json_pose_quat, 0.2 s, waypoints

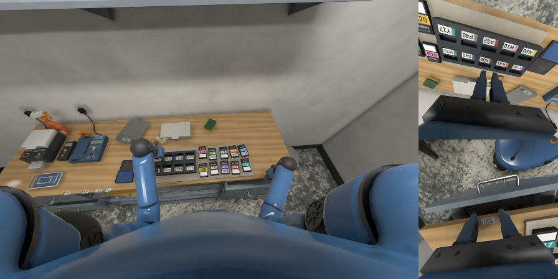R 334 -388 28, 0 0 -100, -2 100 0, 47. L 444 247 184, 30 2 -95, -8 100 0, 13. Base. Camera 100 -4 869, 54 -3 -84, -6 -100 0
{"right": {"position": [0.334, -0.388, 0.028], "rotation": [0.001, 0.010, -1.000, -0.001], "gripper": 0.047}, "left": {"position": [0.444, 0.247, 0.184], "rotation": [0.150, -0.040, 0.988, 0.005], "gripper": 0.013}, "base": [0.000, 0.000, 0.000]}

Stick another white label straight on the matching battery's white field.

{"right": {"position": [0.328, -0.388, 0.014], "rotation": [0.002, 0.010, -1.000, 0.000]}}
